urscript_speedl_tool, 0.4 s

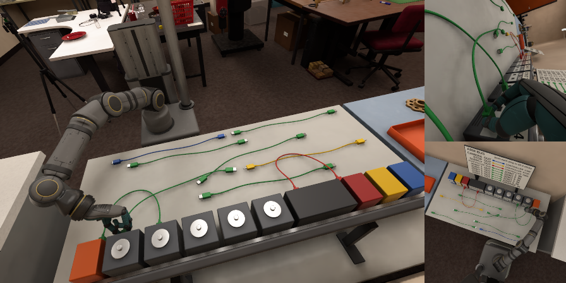R -302 557 196, 17 88 -45, 95 -3 31, 3, tips 14 29 104, 14 52 105, 6 38 53. Base. Camera 611, -7 72 69, 100 9 0

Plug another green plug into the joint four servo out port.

speedl(in_tool([-0.017, -0.005, 0.010, -0.01, 0.00, -0.01]), a=5)
rq_move(255)
set_thumb([0.003, 0.001, -0.001])
set_index([0.000, 0.000, 0.000])
set_middle([0.000, 0.000, 0.000])
set_base([0.000, 0.000, 0.000])
